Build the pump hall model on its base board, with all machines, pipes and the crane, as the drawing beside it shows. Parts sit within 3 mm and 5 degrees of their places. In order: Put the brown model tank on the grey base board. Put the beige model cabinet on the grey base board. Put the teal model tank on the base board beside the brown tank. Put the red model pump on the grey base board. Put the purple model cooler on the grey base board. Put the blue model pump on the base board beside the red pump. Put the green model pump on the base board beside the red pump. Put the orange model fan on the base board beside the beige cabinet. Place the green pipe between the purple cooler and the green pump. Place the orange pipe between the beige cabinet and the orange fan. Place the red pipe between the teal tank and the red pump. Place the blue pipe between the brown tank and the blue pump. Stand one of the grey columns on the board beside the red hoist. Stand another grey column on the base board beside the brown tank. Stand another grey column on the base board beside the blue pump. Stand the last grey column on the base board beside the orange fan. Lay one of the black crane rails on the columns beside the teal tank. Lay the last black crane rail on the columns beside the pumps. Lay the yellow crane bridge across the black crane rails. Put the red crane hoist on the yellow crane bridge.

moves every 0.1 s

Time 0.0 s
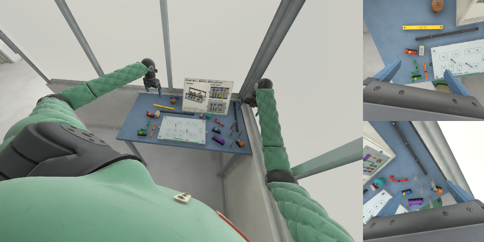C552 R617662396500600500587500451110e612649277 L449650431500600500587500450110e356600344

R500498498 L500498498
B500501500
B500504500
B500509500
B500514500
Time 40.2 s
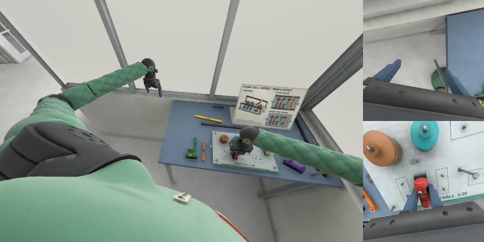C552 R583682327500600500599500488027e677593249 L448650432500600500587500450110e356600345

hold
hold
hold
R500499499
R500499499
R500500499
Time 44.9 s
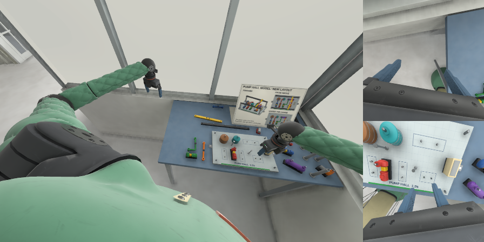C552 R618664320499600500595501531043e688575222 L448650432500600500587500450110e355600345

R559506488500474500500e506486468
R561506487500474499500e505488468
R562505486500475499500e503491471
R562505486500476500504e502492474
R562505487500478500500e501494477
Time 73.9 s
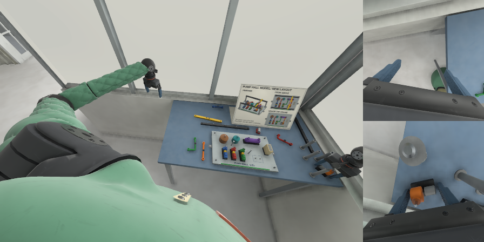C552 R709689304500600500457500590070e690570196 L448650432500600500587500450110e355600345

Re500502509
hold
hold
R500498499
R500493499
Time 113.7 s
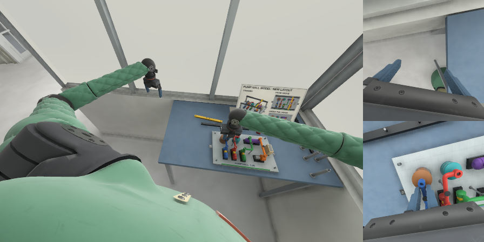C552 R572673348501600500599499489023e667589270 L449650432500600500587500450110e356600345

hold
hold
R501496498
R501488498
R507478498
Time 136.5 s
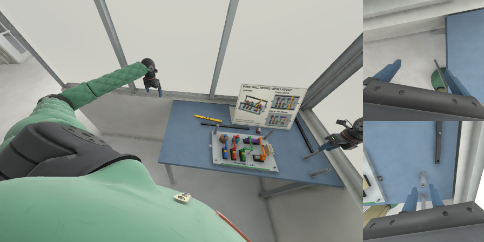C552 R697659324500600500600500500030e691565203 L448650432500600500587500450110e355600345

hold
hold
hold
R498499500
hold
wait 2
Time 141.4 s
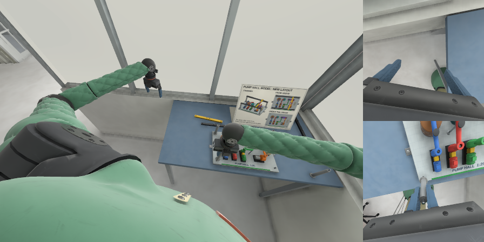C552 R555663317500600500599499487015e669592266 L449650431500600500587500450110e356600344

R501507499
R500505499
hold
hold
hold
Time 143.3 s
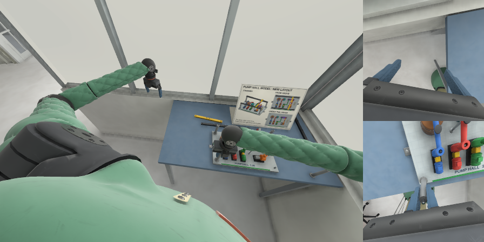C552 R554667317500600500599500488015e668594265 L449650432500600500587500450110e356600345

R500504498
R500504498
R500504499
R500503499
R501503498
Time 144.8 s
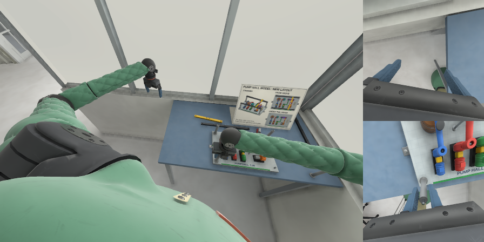C552 R554671317500600500599500488026e668597265 L449650432500600500587500450110e356600345

R500482498e501488506
R503466499
R509451498
R525453495500499500500
R547470492e527471462
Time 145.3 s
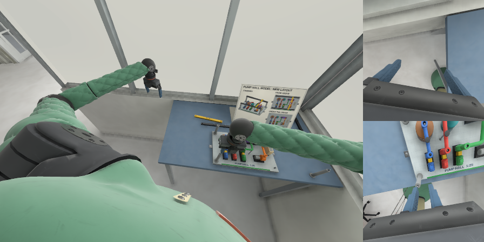C552 R561653316500600501599501488026e673586262 L449651432500600500587500450110e356600345

R562489489499499500500e531475446
R570498488499498500500e529479438
R569501489500498500505e524482438
R569503489500498500500
R569502489500498499503
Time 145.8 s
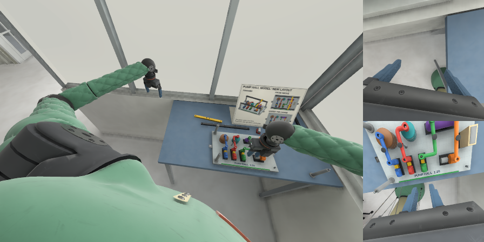C552 R596652312499600500600501492031e686575231 L448650432500600500587500450110e356600345

R569502489500498499500
R567501489500498499500e508487449
R569502489500498500500e505486453
R568502489500498500500e503487458
R568502489500498500500e501489462
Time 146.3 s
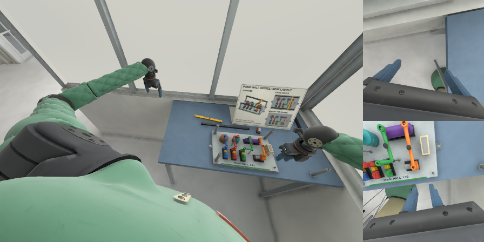C552 R631654307499600500600501495029e691567202 L448650432500600500587500450110e356600346

R568502489500498499500
R568502490500498499500
R567502489500498499500
R568501489500498500500
R568501489e498496485
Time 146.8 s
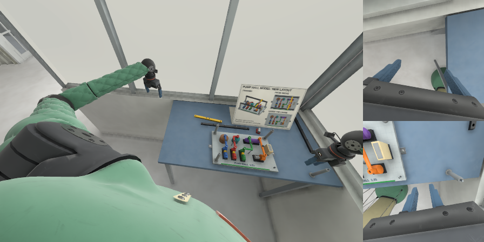C552 R667655303499600500600501499029e690564185 L448651432500600500587500450110e355600346

R566502489500499499500e499495490
R559502490500499499500e500495494
R545502493e500500499
R529501495
R515503497
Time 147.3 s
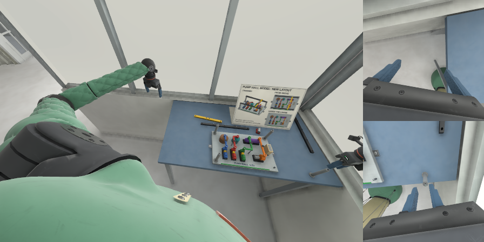C552 R690657299499600499600501500029e689562179 L448650433500600500587500450110e355600346

R505505498
R501504500
R500502500
hold
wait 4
R498499499
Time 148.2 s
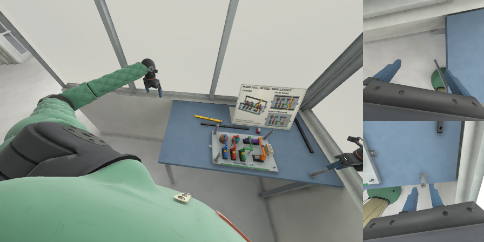C552 R691659300500600499600500500029e689563179 L448650432500600500587500450110e355600346

hold
hold
R500498500
hold
R500500499
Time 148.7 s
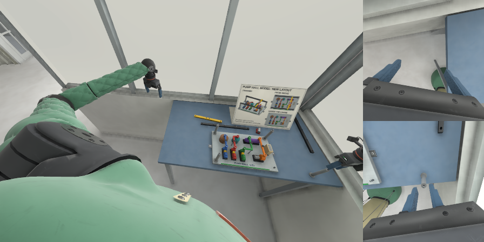C552 R691659300500600499600500500029e689563180 L448650432500600500587500450110e355600346

R500510497501500500500
R500521496
R499530497
R499533499
R500525499
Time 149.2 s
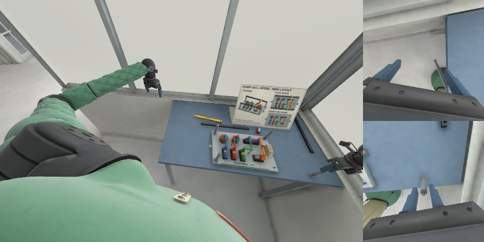C552 R691670299500600500600500500029e689567182 L448650433500600500587500450110e355600346

R500515499
R499507499
R499503499500500499478
hold
R500499499
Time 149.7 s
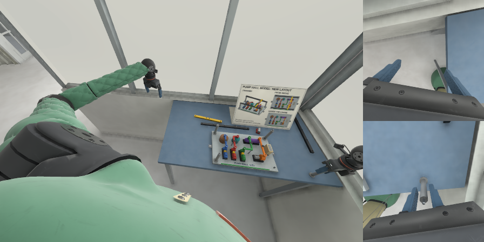C552 R691675299500600500600500500025e689568183 L448650432500600500587500450110e355600346

hold
hold
hold
R500498499
R499493499e501498504
R496487499e501496503
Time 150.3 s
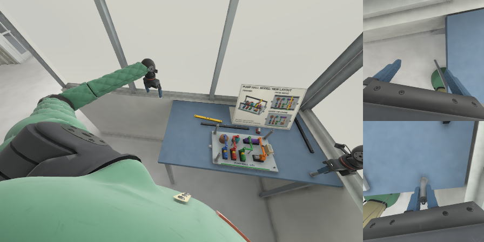C552 R691674299501600500600499500015e689568183 L448650432500600500587500450110e355600346

R482481502500501500500e501496503
R464477506500502501500e502495507
R448479508500503500500
R439483510500504500500
R435486510500505501500
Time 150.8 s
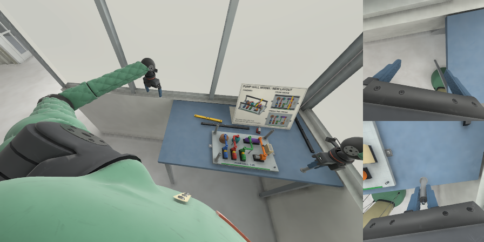C552 R668664303501600500600499495015e690565184 L448649433500600500587500450110e355600346

R436489510500506501500
R437491510500505501500e502506530
R443494509500504500500e502505532
R456498506
R470504504
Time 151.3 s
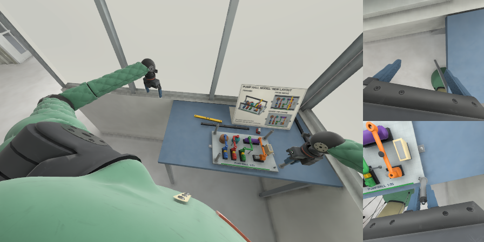C552 R640662307501600500599499488015e690568196 L448651432500600500587500450110e356600345

R486507501
R496509499
R500508498
R500505499
hold
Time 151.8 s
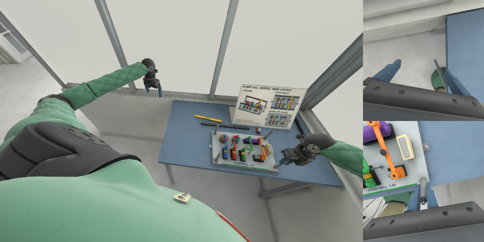C552 R638666308500600500599500488015e690571199 L448650432500600500587500450110e355600346

hold
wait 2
R501499498
R502499498
hold
hold
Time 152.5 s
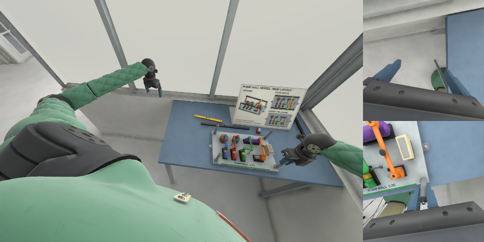C552 R638666307500600500599500488015e690571199 L448650432500600500587500450110e355600345

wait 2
R500500499500500501500
R500501499
R500503498
R500504498
R500504499
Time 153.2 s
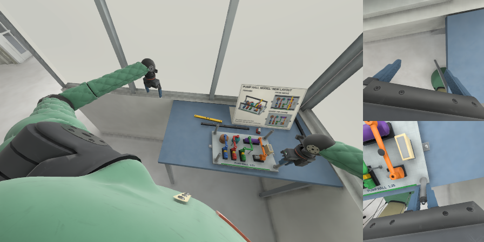C552 R638667308499600500599501488015e690572199 L448650432500600500587500450110e355600345

R500504499
R500504498
R500504498
R500504498
R500503498
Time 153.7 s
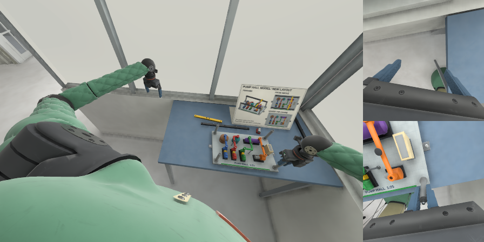C552 R638670307500600500599500488015e690573199 L448650432500600500587500450110e355600345

R501503498
R501503498
hold
hold
hold
R500499499500500500514
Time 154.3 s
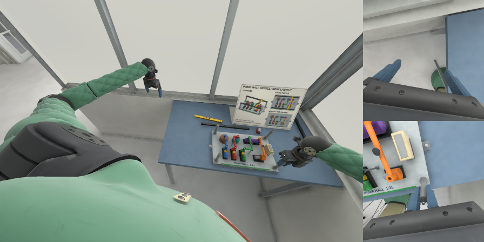C552 R638671307500600501599501488015e690573199 L448650432500600500587500450110e356600345

R500499499500500500511
hold
hold
R500494499
R500484498
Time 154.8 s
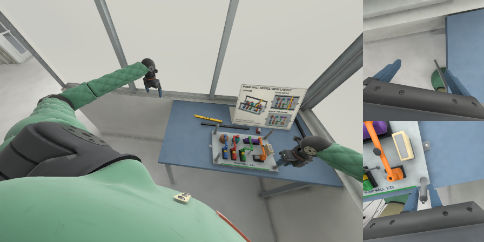C552 R638670308500600500599500488026e690573199 L448650432500600500587500450110e355600345

R499469500e502487502
R497452503500499500500
R489455515500493500500
R478474532500485500500
R468495544499477500504
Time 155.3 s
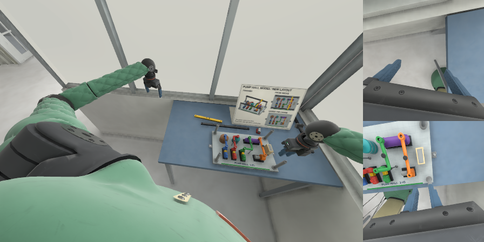C552 R632653317500600501600500503026e691567205 L448650433500600500587500450110e356600346

R466505548499473500500e494507569
R468509546500472500500e491506565
R468509545501470500500e488507563
R468509541501469500500e485508560
R467508542501468500500
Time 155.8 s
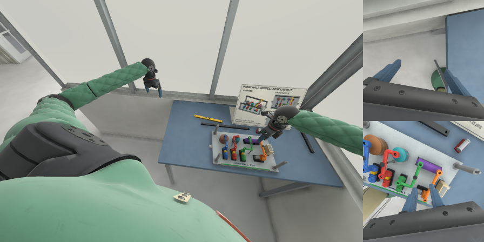C552 R615658340500600500585501553030e686571236 L448650432500600500587500450110e355600345

R469508543500468500500
R469509544500468500500
R469509545501468500500e474508557
R468509544501470500500e472507555
R468509544501472500500e469506555
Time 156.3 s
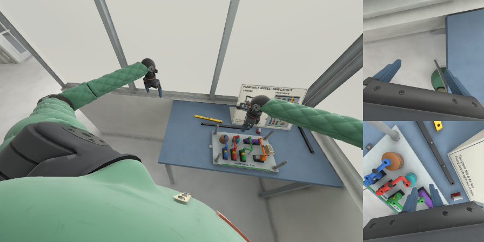C552 R598664363500600499543501590030e674574264 L448651432500600500587500450110e356600344

R467510545501473500500e466508554
R469514544501478500500e464512550
R470520541501485500500e462517546
R476525532501491500500e466519537
R487526518501496500500
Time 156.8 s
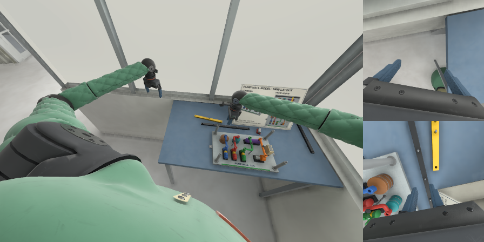C552 R583674384500600499514501599030e658579286 L449651431500600500587500450110e356600344

R496522507
R500515500
R500509498
R500505498
R500502499
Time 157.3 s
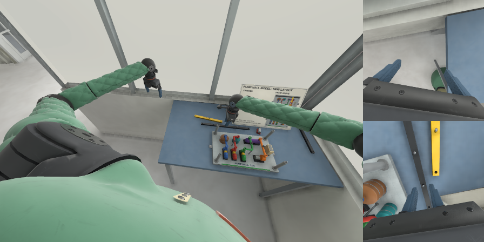C552 R583681385500600500514500599030e655584288 L448650431500600500587500450110e356600344

hold
hold
hold
R501508498
R501517498
R500519497
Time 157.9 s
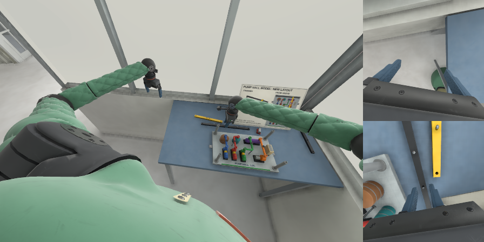C552 R583685385500600500514500599030e654586288 L449650431500600500587500450110e356600344

R500512498
R500507499
R500503499500500500477
hold
hold
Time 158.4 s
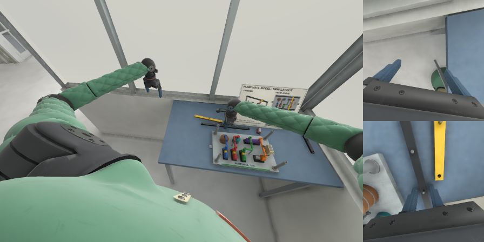C552 R583689384500600499514501599026e653589288 L449650431500600500587500450110e356600344

hold
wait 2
R500498499
R500493499
R500484499e498493505
R501468498e503484503
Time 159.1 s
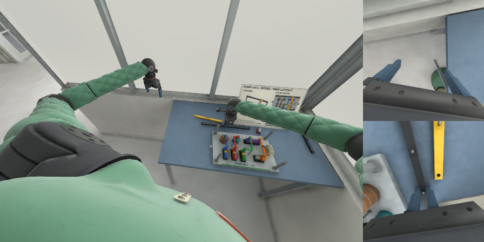C552 R583687384500600500514500599015e653587288 L449650431500600500587500450110e356600344

R503453496e506477502
R508444490e513473494
R514440483e518471487
R522447473500499500500e524475476
R530454464e528478467
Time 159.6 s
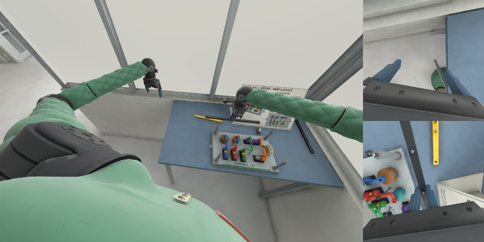C552 R588660378500600500513499599015e664572281 L449650431500600500587500450110e356600344

R535466458e529483461
R535476459e526486461
R527493468e516495473
R517506479
R506513491
